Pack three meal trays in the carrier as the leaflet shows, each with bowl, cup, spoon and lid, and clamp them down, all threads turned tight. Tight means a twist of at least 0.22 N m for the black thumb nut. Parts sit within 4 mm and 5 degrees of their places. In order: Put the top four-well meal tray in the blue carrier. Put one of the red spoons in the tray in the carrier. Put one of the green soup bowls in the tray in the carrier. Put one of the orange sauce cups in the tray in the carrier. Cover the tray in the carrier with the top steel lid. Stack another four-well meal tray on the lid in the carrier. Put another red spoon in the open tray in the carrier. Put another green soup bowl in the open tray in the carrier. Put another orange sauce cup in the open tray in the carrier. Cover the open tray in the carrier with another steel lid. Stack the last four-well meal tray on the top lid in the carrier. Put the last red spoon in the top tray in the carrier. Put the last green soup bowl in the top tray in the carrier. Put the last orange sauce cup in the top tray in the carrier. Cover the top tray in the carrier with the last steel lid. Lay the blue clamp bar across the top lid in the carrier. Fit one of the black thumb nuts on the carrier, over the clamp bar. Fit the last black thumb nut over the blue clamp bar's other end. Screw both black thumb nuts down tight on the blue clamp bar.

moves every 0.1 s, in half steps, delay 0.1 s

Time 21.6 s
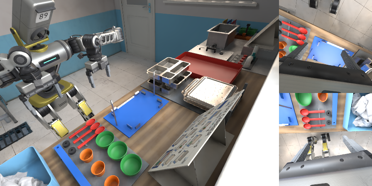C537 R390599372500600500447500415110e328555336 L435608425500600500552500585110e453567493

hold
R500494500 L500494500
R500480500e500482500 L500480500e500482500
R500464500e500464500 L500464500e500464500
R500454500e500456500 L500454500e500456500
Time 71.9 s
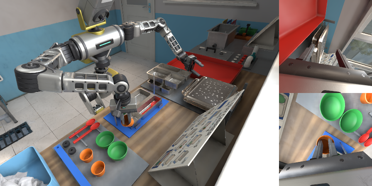C537 R471632377500600499400500496019e405557359 L592635482546516413508401486072e527573558

R520504593
R517516577
R510524546
R506524519
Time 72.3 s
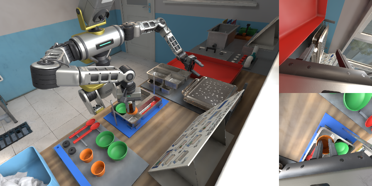C537 R475635393500600500400500496019e415558361 L592635482546516413508401486072e527573558

R501516506
hold
hold
hold
R498502498496504503500
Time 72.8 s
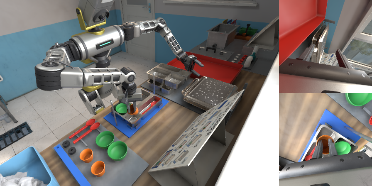C537 R475637394500600500400500496019e415559361 L592635482546516413508401486072e527573558

R498502498493510509500
R498502498488516515500
R499504496486518518500
R499504496484518518500
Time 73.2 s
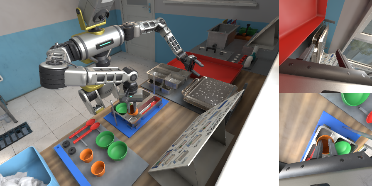C537 R475638394491599494400492505019e422558364 L592635482546516413508401486072e527573558

R496504498484520518500
R496502498484520518500
R496502498484520518500
R496502500484520518500
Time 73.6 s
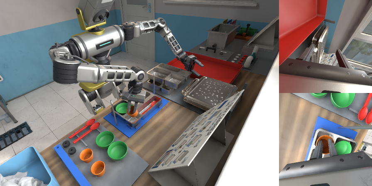C537 R474638393476596484404480521019e431558369 L592635482546516413508401486072e527573558

R496504500483518520500
R496504498485518520500
R498502498486520518500
R498500500486516514500
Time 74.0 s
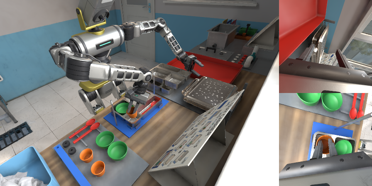C537 R473639392459589478413469538019e439560374 L592635482546516413508401486072e527573558

R498500502491512511500
R498500500495506505500
hold
hold
